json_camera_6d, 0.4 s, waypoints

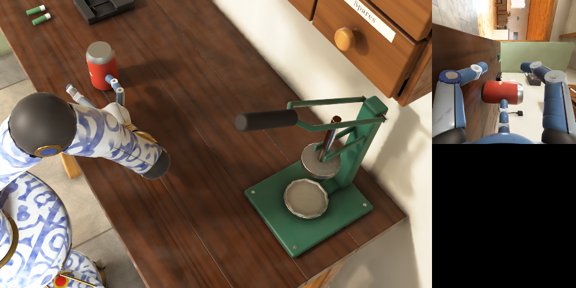R -302 -109 1195, -68 -58 45, 36 -80 -48, 89, tips 0 -41 147, 36 21 147, -65 37 147. Camera 1003, 5 -56 -82
{"arm": {"position": [-0.302, -0.109, 1.195], "rotation": [-0.636, 0.162, -0.755, 0.365, -0.799, -0.478], "gripper": 0.089, "thumb": [0.000, -0.041, 0.147], "index": [0.036, 0.021, 0.147], "middle": [-0.065, 0.037, 0.147]}}

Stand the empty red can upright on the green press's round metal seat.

{"arm": {"position": [-0.233, -0.106, 1.196], "rotation": [-0.641, 0.163, -0.750, 0.368, -0.793, -0.486], "gripper": 0.089, "thumb": [0.000, -0.041, 0.147], "index": [0.035, 0.021, 0.147], "middle": [-0.064, 0.037, 0.147]}}
